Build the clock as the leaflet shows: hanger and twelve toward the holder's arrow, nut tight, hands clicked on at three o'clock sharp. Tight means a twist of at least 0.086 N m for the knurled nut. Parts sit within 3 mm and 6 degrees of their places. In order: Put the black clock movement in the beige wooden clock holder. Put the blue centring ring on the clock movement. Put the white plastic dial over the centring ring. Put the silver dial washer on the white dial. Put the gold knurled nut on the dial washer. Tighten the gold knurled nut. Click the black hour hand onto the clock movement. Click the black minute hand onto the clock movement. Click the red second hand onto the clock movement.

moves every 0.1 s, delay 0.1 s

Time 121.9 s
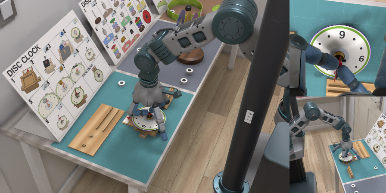C543 R502717460501600504411502455004t500489627i615500646m500512627r386500646e554607435

R500500500500494500500
R500501500500496500500
hold
R500502500
hold
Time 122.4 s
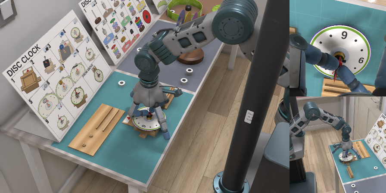C543 R502717460500600504414502449004t500489627i615500646m500512627r386500646e554608435

R500502499
hold
hold
R500500500
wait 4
Rt500501500
Rt500499500m500501500
Rt500496500m500504500
Rt500493500i501500500m500506500r499500500
Rt500484500i505500496m500517500r495500496
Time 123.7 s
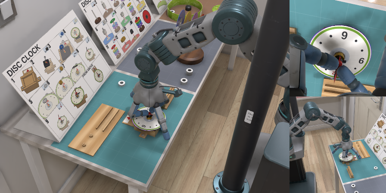C543 R502718460500600504414502449008t500487627i615500646m500513627r386500646e554608435

Rt500485500i507500495r494500495
Ri507500494r493500494
Rm500505500r495500497
Rt500499500i503500497r496500497
R500499500i502500498
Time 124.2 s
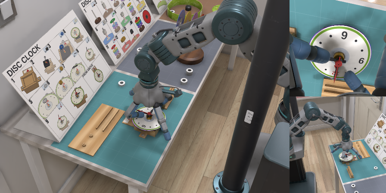C543 R502718460500600504414502449040t500470628i622500640m500529627r378500640e554608435

R500494499
R501488499r499500499
R501480499
R501475499
R500472499
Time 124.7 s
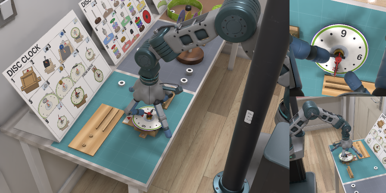C543 R502711460500600504414502449040t500470628i624500638m500529627r376500638e557604434

R500471500
R500472500
R500476500
R500482500
R500488500
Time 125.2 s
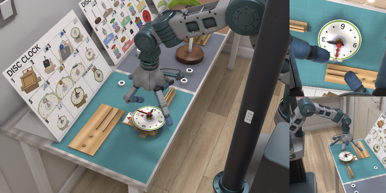C543 R503697460500600504414502449040t500470628i624500638m500529627r376500638e561598432

R500494500
R501498500
hold
hold
R500500500
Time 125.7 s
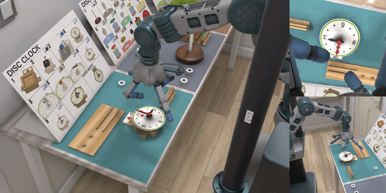C543 R503695460500600504414502449040t500470628i624500638m500529627r376500638e562598431

hold
hold
hold
hold
hold
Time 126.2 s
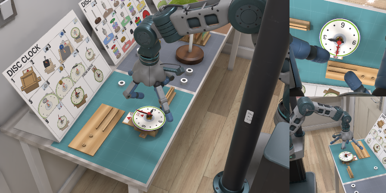C543 R503695460500600504414502449040t500470628i624500638m500529627r376500638e562598431

done
